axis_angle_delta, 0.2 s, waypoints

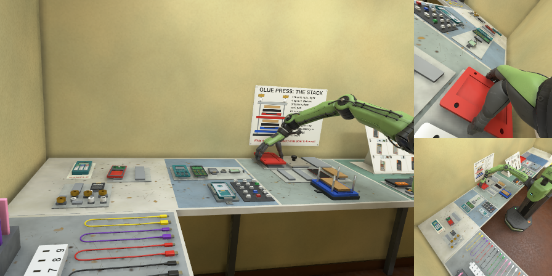R 464 -635 29, 1 0 -100, 98 22 1, 96, tips 15 -16 121, 21 112 121, 4 111 122, -13 111 119. Base. Camera 825 894 478, -2 -97 -23, -100 0 7

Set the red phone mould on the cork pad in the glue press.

position: 0.0 0.1 0.9; rotation: -0.87 -0.46 -0.16 0.1; thumb: 0.0 2.9 0.5; index: -0.1 -1.6 0.5; middle: 0.0 -0.8 0.1; ring: 0.0 -0.4 0.1
base: 0.0 0.0 0.0
